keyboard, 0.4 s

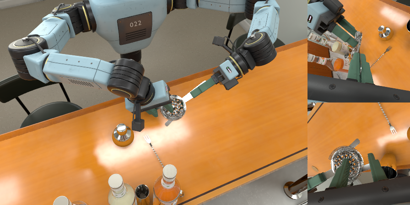R 30 596 389, 42 89 18, -90 43 -5, 38. L 124 560 426, -80 50 -34, 21 76 61, 1. Camera 1841, 1 82 57, 100 -1 0

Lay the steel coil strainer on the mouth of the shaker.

R> a16 r24 s13 L> a1 f1 w2 i1 q1 j1 x1
